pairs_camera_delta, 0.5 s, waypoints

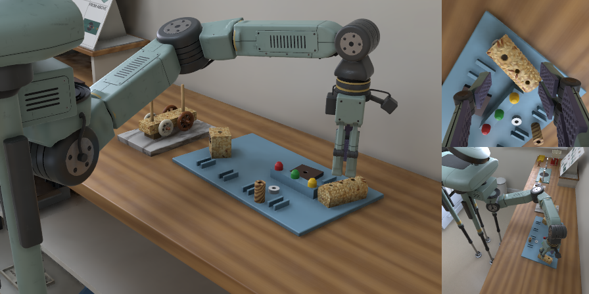R 249 27 1251, -1 91 41, -25 39 -89, 61. Base. Camera 632, 1 -91 -41

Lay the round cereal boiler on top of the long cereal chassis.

position x=+0 y=+2 z=+2 rotation rx=-0.2 ry=+31.2 rz=+14.0
